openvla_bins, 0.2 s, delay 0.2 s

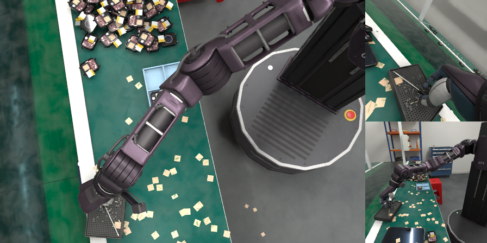R -189 195 838, 4 29 96, -90 43 -9, 10, tips 13 23 104, 13 56 106, 5 36 61, -8 35 55, -18 33 50. Camera 895, 0 -21 -98

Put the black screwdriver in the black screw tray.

125 119 111 115 135 127 88 128 118 128 128 138 127 128 128 128 128 128 128 128 128 128
